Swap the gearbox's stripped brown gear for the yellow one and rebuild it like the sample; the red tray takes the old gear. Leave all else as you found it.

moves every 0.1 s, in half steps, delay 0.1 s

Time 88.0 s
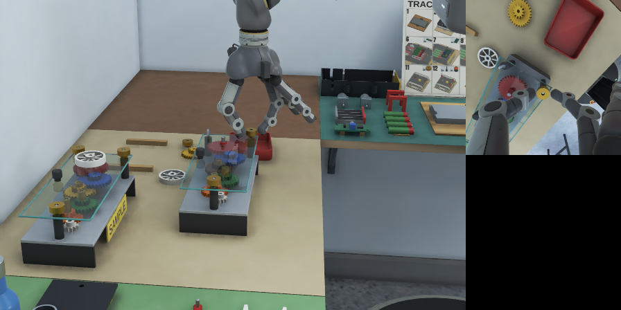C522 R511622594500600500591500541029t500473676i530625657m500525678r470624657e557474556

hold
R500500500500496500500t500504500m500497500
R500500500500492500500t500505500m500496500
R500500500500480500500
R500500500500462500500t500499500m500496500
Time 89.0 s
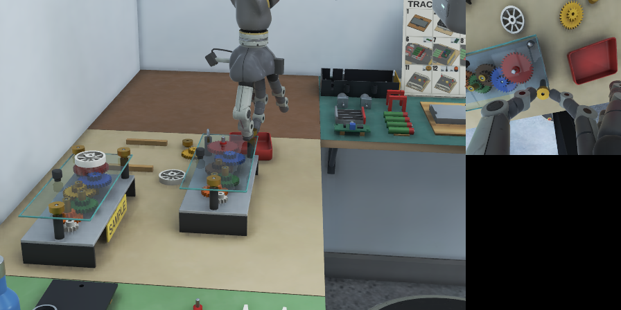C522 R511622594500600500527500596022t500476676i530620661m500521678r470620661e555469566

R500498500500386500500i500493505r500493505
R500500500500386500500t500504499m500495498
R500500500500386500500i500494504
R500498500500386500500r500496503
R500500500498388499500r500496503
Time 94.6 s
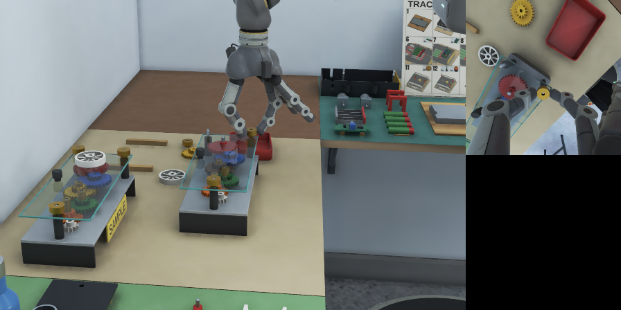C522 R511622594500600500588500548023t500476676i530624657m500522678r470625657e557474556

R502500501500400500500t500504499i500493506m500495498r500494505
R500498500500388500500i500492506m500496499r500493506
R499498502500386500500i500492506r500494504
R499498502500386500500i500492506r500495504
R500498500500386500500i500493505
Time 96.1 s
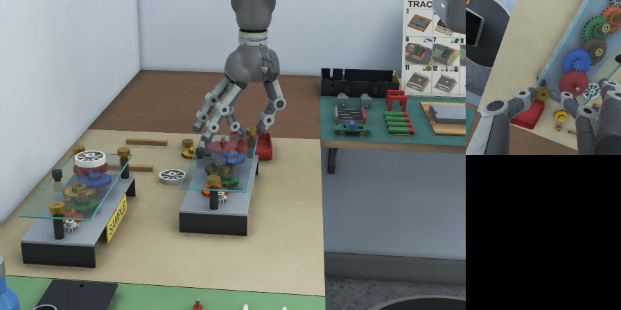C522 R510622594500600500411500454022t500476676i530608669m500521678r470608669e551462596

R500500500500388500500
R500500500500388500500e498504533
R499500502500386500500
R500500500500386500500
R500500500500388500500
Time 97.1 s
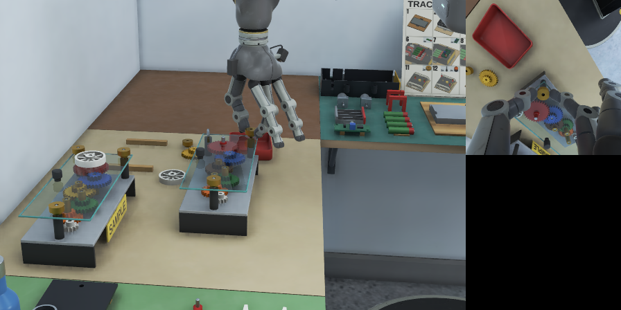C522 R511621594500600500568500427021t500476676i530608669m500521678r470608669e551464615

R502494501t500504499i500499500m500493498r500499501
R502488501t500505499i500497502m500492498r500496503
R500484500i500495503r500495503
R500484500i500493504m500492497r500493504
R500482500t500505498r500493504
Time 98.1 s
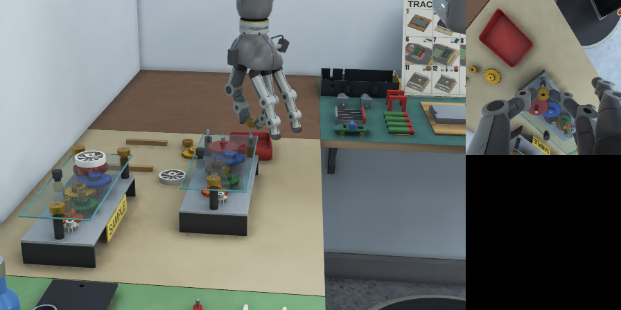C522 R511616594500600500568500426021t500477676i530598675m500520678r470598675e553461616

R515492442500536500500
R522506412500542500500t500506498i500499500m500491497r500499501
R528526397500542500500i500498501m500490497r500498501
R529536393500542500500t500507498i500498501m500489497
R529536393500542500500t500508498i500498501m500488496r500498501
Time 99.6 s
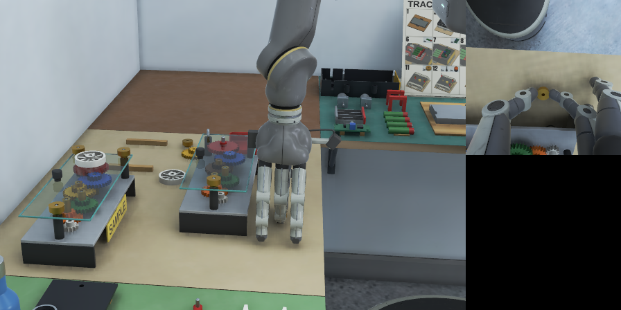C522 R524645543500600500490500400020t500477676i530595676m500520678r470595676e549482563

hold
R500500500t500505498m500491497
R500498500t500502499m500497499
Rt500499500m500501500
R499494502t500498500m500502500
R499480502t500497500m500503500
R500464500500504500500t500496500m500504500
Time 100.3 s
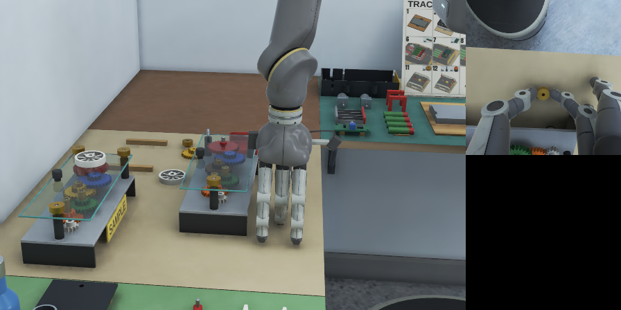C522 R524644543500600500491500400024t500475676i530595676m500522678r470595676e549480563

R500446500500516500500t500496500i500514492m500504500r500514492
R498434499500534500500i500520489r500520489
R498430499501566498500i500522486r500522486
R494430498501594498500i500517488r500517488
R491432497500606500500i500511491r500511491
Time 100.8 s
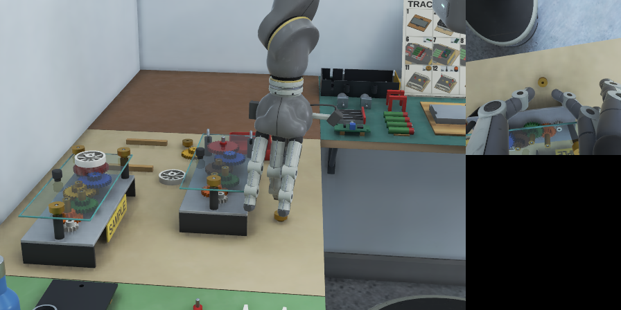C522 R524628543500600500454500411032t500471676i530615665m500526678r470615665e557466564

R485432494500608500500i500507494e549456478
R476434491499606497500i500504497e547466472
R466440487499606497500r500502498e542478469
R457450484500606500500e533492463
R448462480502604501500
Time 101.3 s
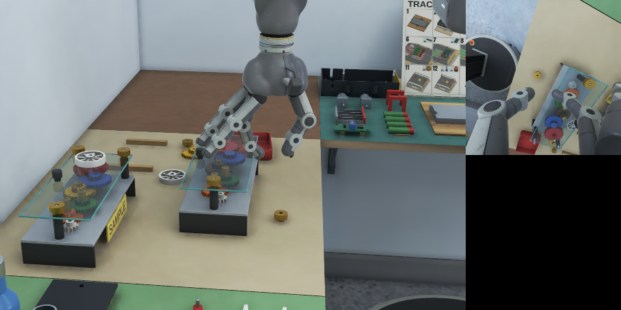C522 R518611541500600499401500485032t500471676i530625657m500526678r470624658e567458559

R439476480501606498500
R436490478500606500500
R436504478500606500500
R438514477500606500500
R449532481502606501500
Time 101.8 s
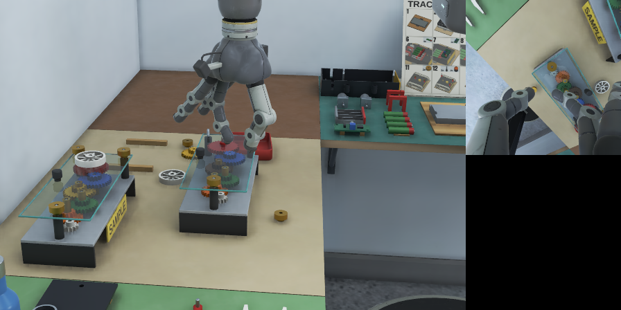C522 R500606535501600500445501584032t500471676i530625657m500526678r470625657e569470543

R464546487501604503500
R481548493499594502500
R492538499499578502500
R497522501499546502500
hold
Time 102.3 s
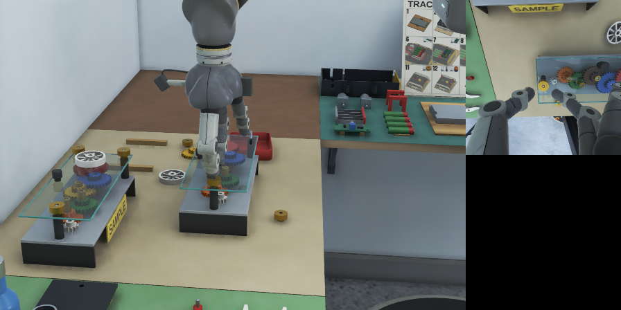C522 R493616532501600500524500597032t500471676i530625657m500526678r470625657e569484535

hold
hold
hold
R499512502t500501500m500499500
R497522501t500504499i500499501m500494498r500498502
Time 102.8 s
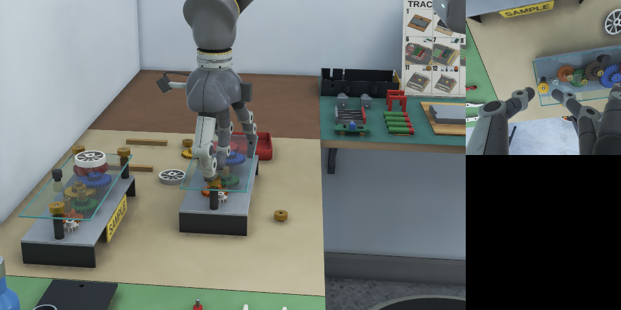C522 R493617532500600500530500595032t500471676i530625657m500526678r470625657e569484534

R497524501t500501500i500500499m500499500r500500501
R500518500t500501500
R502510501m500502501
Ri500505496
Ri500505496
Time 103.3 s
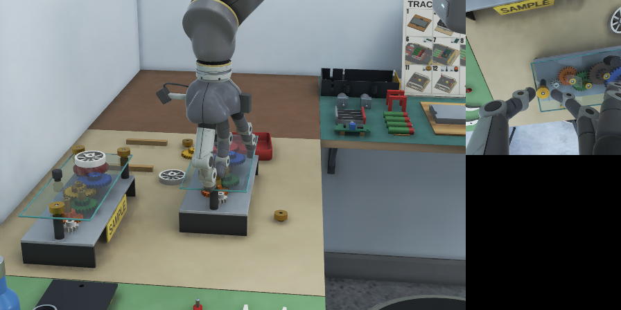C522 R493622532500600500530500595029t500473676i530620661m500525678r470624657e567488534

hold
Rt500504500m500496500
R500500500500498500500t500505500m500495500
R500500500500494500500m500495500
R500500500500480500500t500505500m500495500
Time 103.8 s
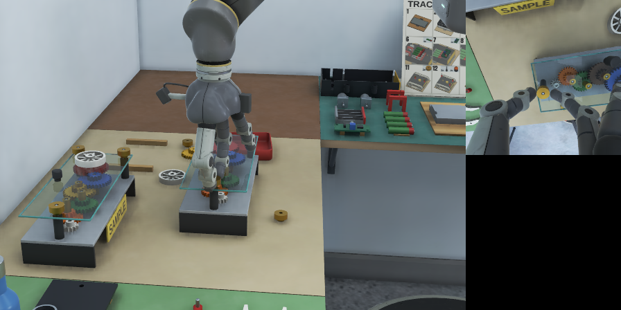C522 R493622532500600500529500596023t500475676i530625657m500522678r470624657e567488534

R499500502500462500500t500502500i500499501m500497499
R499500502500430500500t500504498i500497503m500492497r500497503
R499500502500400500500t500507497i500493506m500487495r500493506
R500498500500388500500i500491507r500493506
R500498500500386500500t500508497i500492507m500488496r500492506
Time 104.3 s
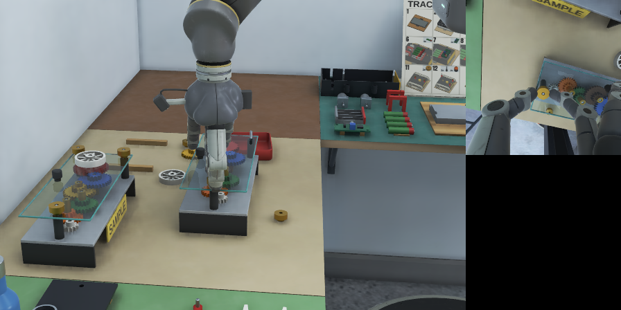C522 R493622532500600500466500594020t500477676i530621661m500520678r470621661e562483541

R500498500500386500500i500492506r500492506
R500498500500384500500i500492506r500492506
R500498500498384499500i500492505r500492505
R500498500498386499500i500492505r500492505e477490538
R500498500500386500500i500494504r500493504
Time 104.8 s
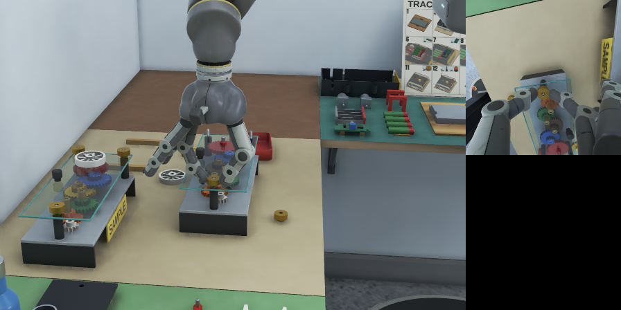C522 R493622532500600500401500511020t500477676i530608670m500520678r470609669e556479553

R501498498500386500500i500493504r500492504
R501498498500386500500
R501498498500386500500i500498501r500494503
R503498499501388498500i500498501r500494503
R502498501501386498500
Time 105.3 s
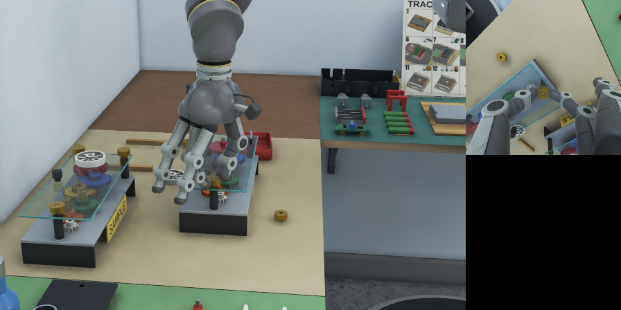C522 R493622532499600500446500416020t500477676i530601674m500520678r470599674e550479563

R502500501500386500500
R502500501500386500500
R502500501500386500500
R502500501500386500500
R502498501500388500500
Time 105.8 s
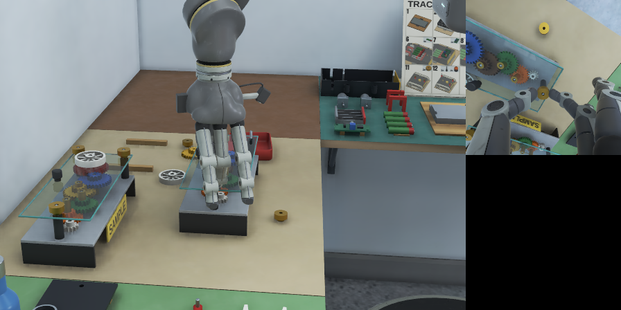C522 R493622532500600500541500409020t500477676i530600675m500520678r470595676e546480572

R502500501500390500500
R502500501500390500500
R502498501500394500500
R502500501500428500500
hold
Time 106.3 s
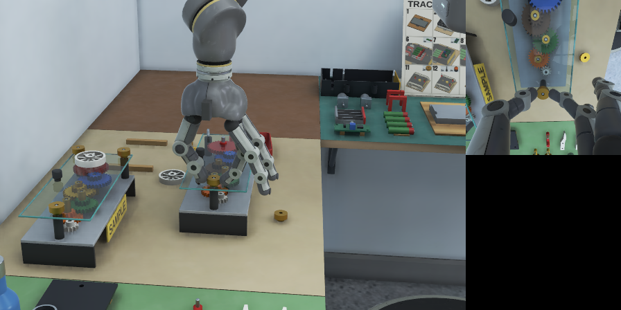C522 R493622532500600500600500491020t500477676i530600675m500520678r470595676e542483582

hold
hold
R500498500500510500500t500505499i500499500m500493498
R500500500500524500500t500501500i500499500m500499500
R500500500500556500500t500499500i500501500m500501500e511490476
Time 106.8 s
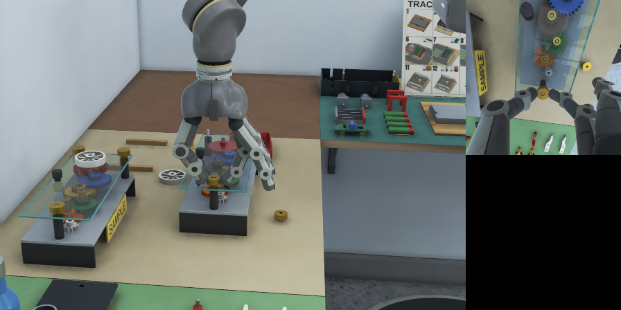C522 R493622532500600500600500500020t500476676i530599675m500520678r470595676e541483583

R500500500500590500500t500497500i500501500m500503500
R500500500500606500500
R500498500500608500500
R500498500500612500500m500501500
R498500499500614500500i500510494m500502500r500512494
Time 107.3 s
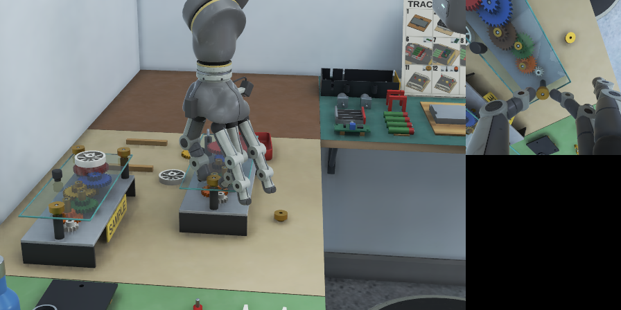C522 R493622532500600500569500428026t500473676i530600675m500523678r470595676e545480575

R500500500500614500500i500513492r500517491
R500500500500614500500i500514491r500520488
R500500500500616500500i500512491r500517488
R500498500500616500500i500510492r500510492
R499498502500616500500i500509493r500508494
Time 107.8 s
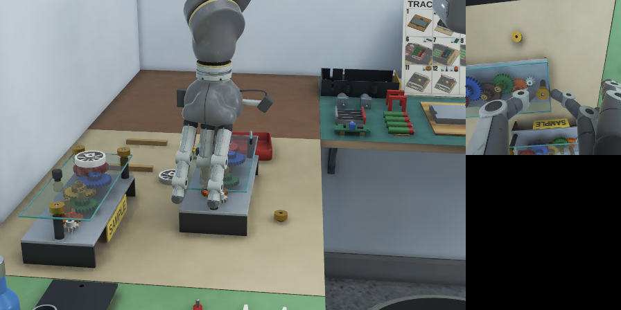C522 R493622532500600500466500406028t500473676i530614666m500524678r470615665e549479565

R499500502500614500500i500506495r500505496
R500500500500614500500i500504496
R500500500500614500500i500502498r500502498
R502500501500614500500r500501499
R502500501500616500500e526510454
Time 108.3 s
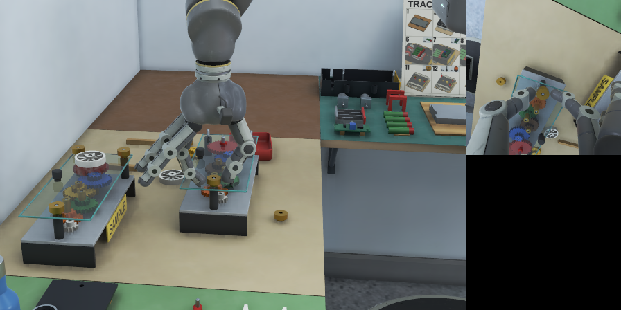C522 R492622532500600500401500490028t500473676i530623658m500525678r470624658e555479554

R502500501500616500500
R500500500500614500500
R499500502500614500500
R499500502499614502500
R502502501500614500500
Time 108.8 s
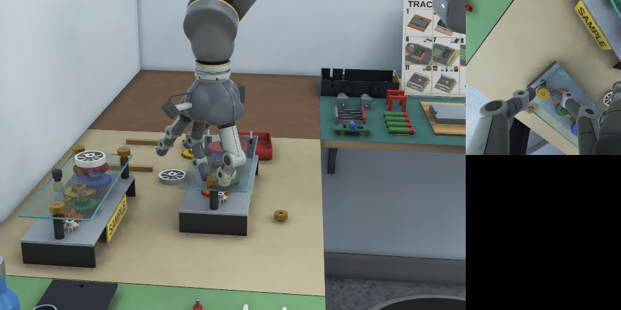C522 R493622532500600500448500585028t500473676i530624657m500525678r470625657e561483542

R503500499500614500500
R500500500502614501500
R500500500502616501500
R500500500500614500500
R500500500500610500500e528536464
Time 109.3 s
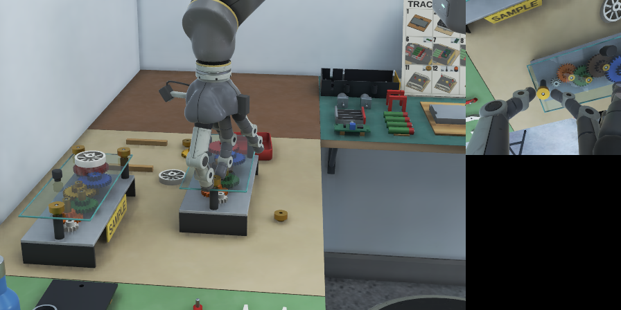C522 R493622532500600500554500584028t500473676i530624657m500525678r470625657e569490532

R500500500500580500500
R502502501500534500500
R499500502
hold
Rt500501500m500499500
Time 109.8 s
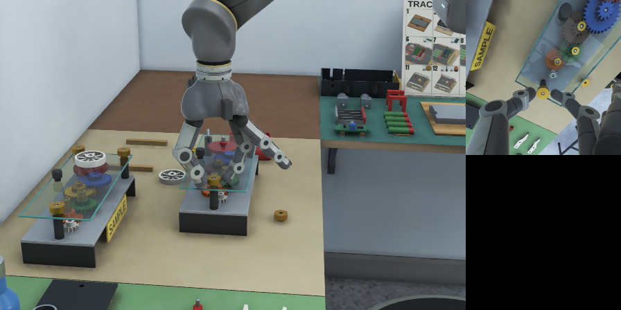C522 R493622532500600500591500540028t500473676i530624657m500525678r470625657e573495526

Rt500505500m500495500
R501500503500496500500
R501500503500486500500t500505500m500495500
R499500502500472500500t500501500m500499500
R499500502500444500500t500504498i500498501m500495498r500498501
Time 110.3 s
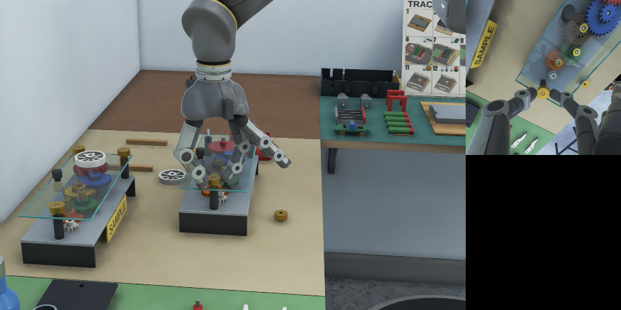C522 R493622532500600500589500546022t500476676i530624657m500521678r470625657e572494527

R499500502500412500500t500507497i500493506m500490496r500494505
R500500500500394500500t500509497i500493506m500487495r500493506
R499498502500390500500i500492506m500488496r500492506
R500498500500390500500i500492506r500492506
R500498500500390500500i500492506r500492506
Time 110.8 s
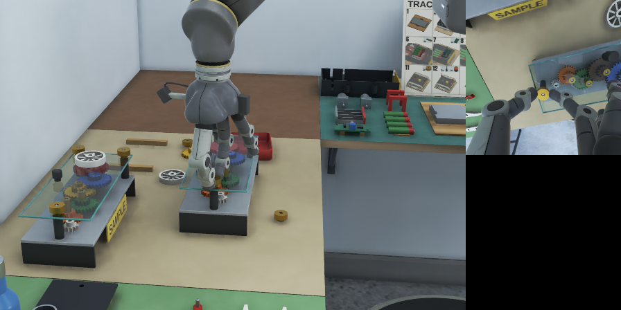C522 R493622532500600500527500596020t500477676i530617663m500520678r470618663e567488534

R499498502500390500500i500492505r500492505
R499498502498390499500i500492505r500492505
R501498503498390499500i500492505r500492505
R499498502500390500500i500492505r500492505
R500498500500390500500i500492504r500492505
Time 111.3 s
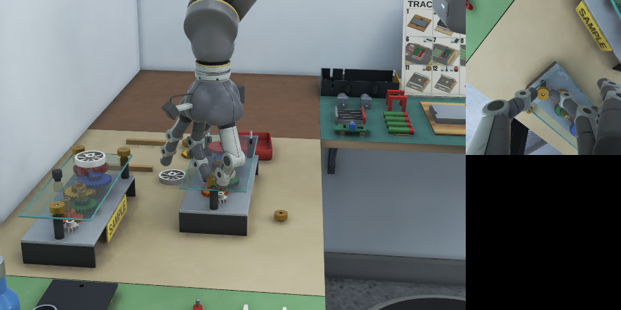C522 R492622532500600500429500571020t500477676i530606671m500520678r470606671e560482545

R500498500500390500500
R499500502500390500500i500495502r500496502
R499498502500390500500i500496502
R500498500500390500500e481496534
R499500502500390500500
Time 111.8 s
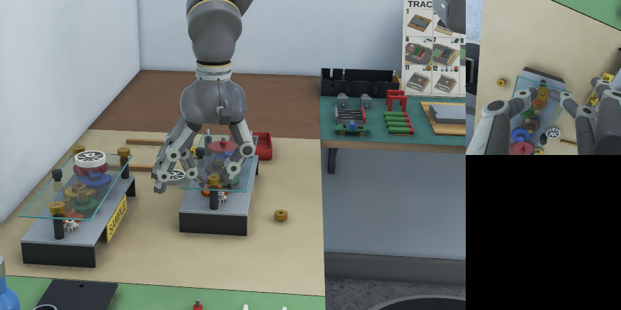C522 R493622532500600500404500472020t500477676i530596675m500520678r470597676e554479556

R499498502500390500500r500498500
R500498500500390500500
R500500500500390500500
R499500502501390498500
R499500502501390498500
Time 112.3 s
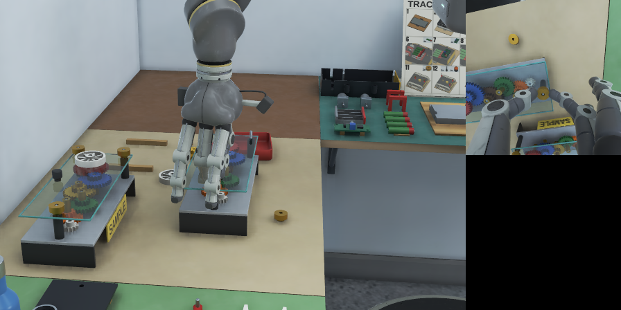C522 R493622532500600500489500401020t500477676i530594677m500520678r470595676e547479569

R499500502500390500500
R500498500500420500500
R500500500500466500500
R500500500
hold
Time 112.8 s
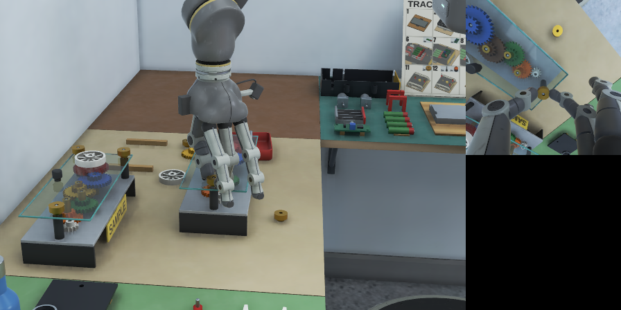C522 R493622532500600500555500416020t500477676i530594677m500520678r470595676e545480574

Rm500489496r500499501
R500500500500504500500t500503499m500495498
R500500500500508500500t500499500m500501500r500500499
R500500500500536500500t500498500m500502500r500500499
R500500500500580500500t500497500m500502500
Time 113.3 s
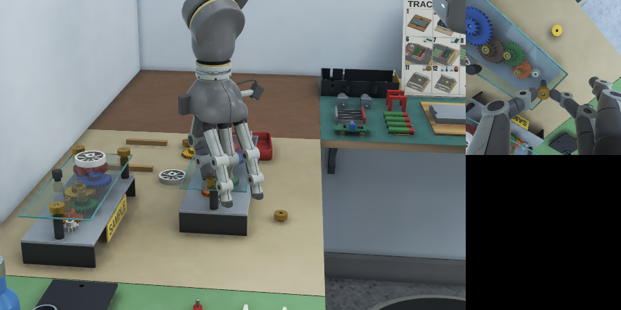C522 R493622532500600500549500413022t500476676i530594677m500522678r470594676e545480573

R500500500500606500500t500497500m500502500r500501500e520492458
R500500500500612500500
R500498500500612500500i500507497r500507497
R500498500500612500500i500517491m500501500r500515492
R502500501500612500500i500523486r500517491
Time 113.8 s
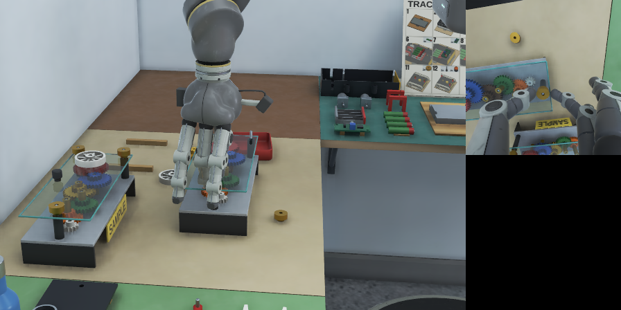C522 R492622532500600500462500408028t500473676i530595676m500524678r470596675e549479564

R502500501500612500500i500520486r500520488
R500500500500612500500i500514490r500515489
R499500502500612500500i500509493r500511491
R500500500500612500500
R502500501500610500500i500502498
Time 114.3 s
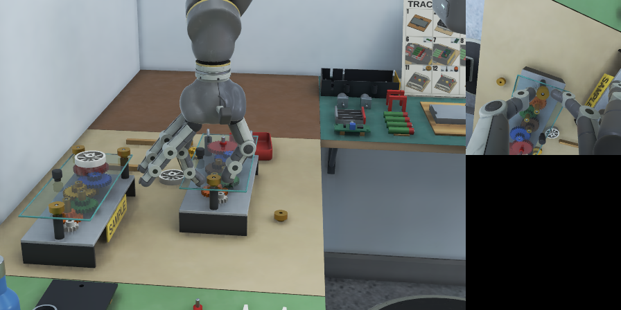C522 R492622532500600500400500491028t500473676i530622659m500525678r470621660e555479554

R502500501500610500500r500502499
R502500501500612500500
R500500500500612500500i500503497
R500500500500610500500i500505496
R500500500500610500500
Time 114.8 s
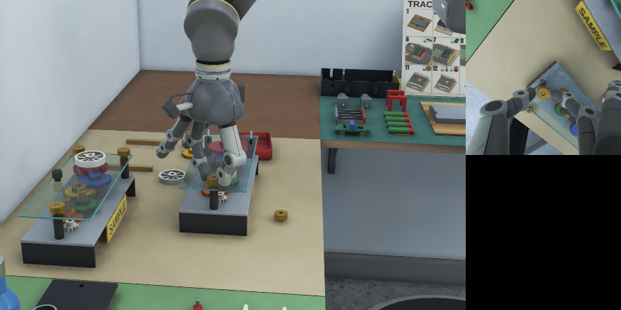C522 R493622532500600500446500584028t500473676i530621660m500525678r470625657e561483543

R500500500500612500500i500503497e529526455
R502500501500612500500
R502500501502610501500
R499500502502580501500
R500500500500534500500
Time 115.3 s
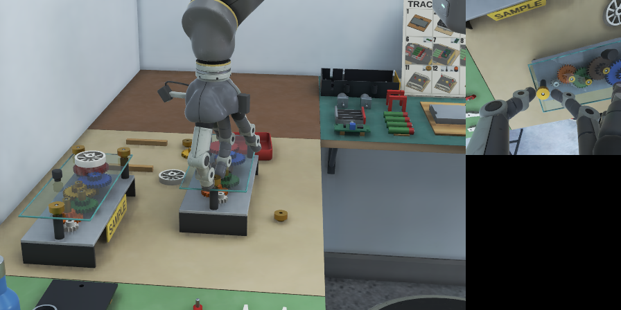C522 R493622532500600500549500587028t500473676i530625657m500525678r470625657e569490532

R500500500500508500500
hold
R500500500t500501500m500498500
R500500500500496500500t500505500m500494500
R500500500500494500500
